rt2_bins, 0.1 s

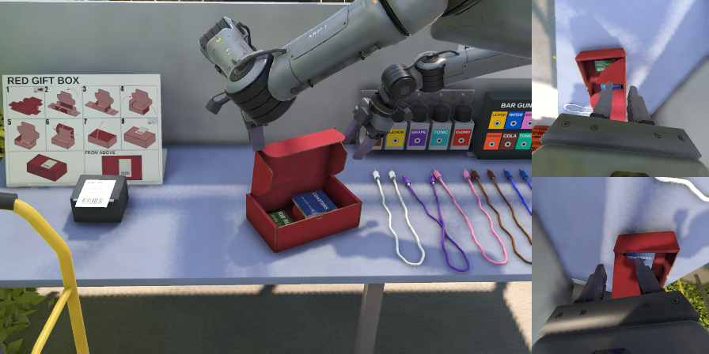R 306 -190 166, 40 18 -90, -80 55 -25, 52. L 463 33 250, -2 -20 -98, 67 -73 13, 28. Base. Camera -160 1140 997, 39 -73 -56, -87 -49 2

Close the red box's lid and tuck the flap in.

0 128 128 128 128 128 128 114 120 114 128 139 127 118 255 128 128 128
